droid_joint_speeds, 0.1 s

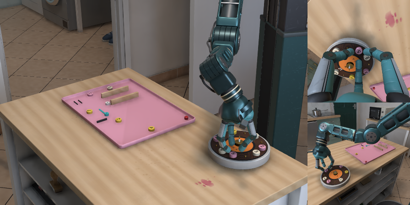R joints -66 43 57 39 -91 105, 239 516 68, 0 0 -100, 82 -58 0, 29, tips 0 -23 152, 19 11 152, -20 12 152. Torso joints 681. Base. Camera 684 1746 860, -15 -88 -45, -98 18 -2

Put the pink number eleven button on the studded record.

[0.00, 0.00, 0.00, 0.00, 0.00, 0.00, 0.80, 0.000, 0.000, 0.000, 0.000, 0.000, 0.000, 0.000, 0.000, 0.000, 0.000, 0.000, 0.000, 0.00]
